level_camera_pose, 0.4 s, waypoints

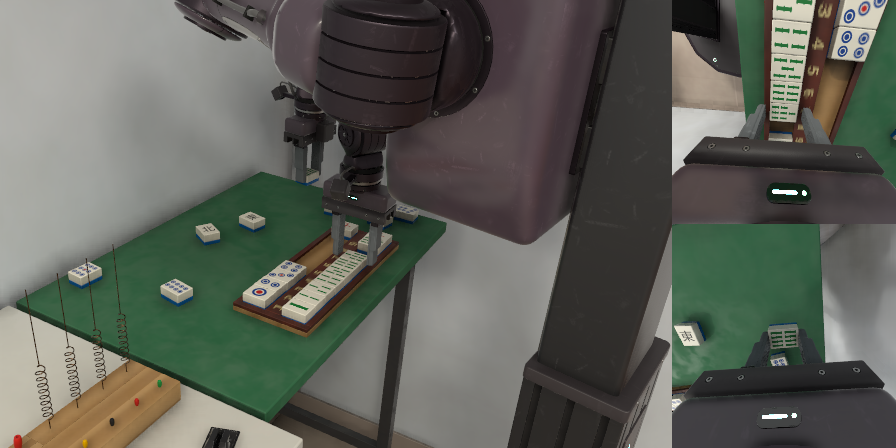R -23 508 1257, 0 100 0, 58 0 82, 39. L 65 530 977, 0 100 0, -88 0 48, 52. Base. Camera 568, 3 44 90, 100 -6 0
R494627564500600500558500582039 L516633494500600500412500548052 B500500500

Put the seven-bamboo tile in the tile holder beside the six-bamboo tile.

R496626561500600500563500578030 L503626490500600500415500552052
